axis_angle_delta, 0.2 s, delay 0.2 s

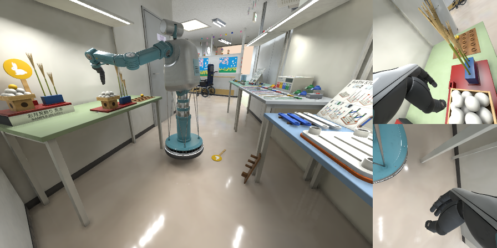R 153 -334 556, -39 -57 -72, 80 16 -57, 24, tips 15 27 124, 21 66 125, 4 66 126. L 499 495 957, 0 0 -100, -68 73 0, 24, tips 15 -20 124, 15 -74 125, 7 -44 71. Base. Camera -538 1340 1036, 33 -87 -37, -94 -35 -1

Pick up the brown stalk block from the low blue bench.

right position: 0.0 0.0 0.0; gripper: 2.4; thumb: 0.0 0.0 0.0
left position: 3.1 -6.6 7.4; rotation: -0.23 0.09 -0.97 2.6; gripper: 2.5; thumb: 0.0 0.0 0.0; index: 0.0 -0.1 0.0; middle: 0.0 0.1 0.4
base: 0.0 0.0 0.0
